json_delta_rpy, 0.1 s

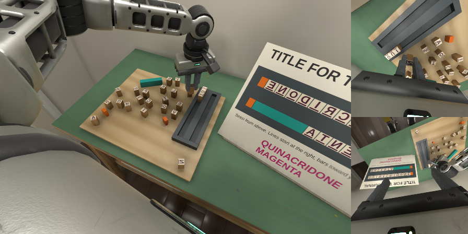R 402 28 463, 0 0 -100, 0 100 0, 110. L 495 214 99, 0 0 -100, -73 69 0, 17. Base. Head 32 53. Camera 103 39 496, 51 31 -80, 52 -85 0

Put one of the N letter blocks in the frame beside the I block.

{"left": {"position": {"x": 0.5, "y": -7.5, "z": -1.2}, "rotation": {"roll": 0.0, "pitch": 0.0, "yaw": -9.4}, "grip": 0.09}}
